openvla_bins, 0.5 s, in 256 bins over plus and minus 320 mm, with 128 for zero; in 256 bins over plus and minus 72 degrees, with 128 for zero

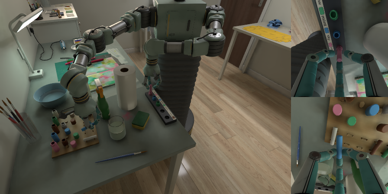R -244 124 741, 5 76 64, -13 -63 76, 12, tips 0 -15 146, 11 7 146, -13 7 145. L 31 -66 950, -1 75 67, -71 46 -53, 28, tips 0 22 147, 19 -11 146, -19 -11 146. Base. Camera 648, 0 -77 -64

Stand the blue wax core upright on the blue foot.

153 115 109 117 78 65 1 128 128 128 128 128 128 128 128 128 128 128 128 128 128 128 50 128 128 128 128 128 128 128 128 128 128 128 128
